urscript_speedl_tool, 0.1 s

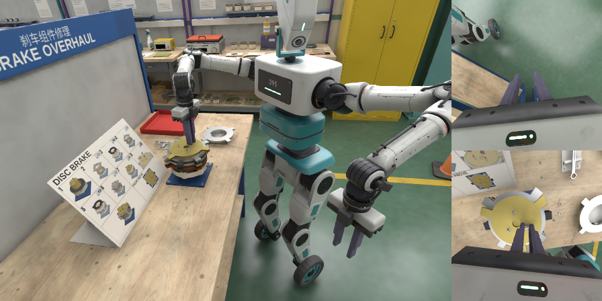R -178 548 944, 0 100 0, 48 0 87, 12. L 299 639 466, 1 100 0, 50 -1 -86, 36. Base. Camera 707, -3 54 84, 100 6 0

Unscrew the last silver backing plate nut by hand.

speedl(in_tool([0.000, 0.000, 0.000, -0.01, 0.01, -2.21]), a=5) # right
rq_move(254) # right
speedl(in_tool([0.000, 0.000, 0.000, 0.00, 0.00, 0.00]), a=5) # left
rq_move(183) # left
set_base([0.000, 0.000, 0.00])
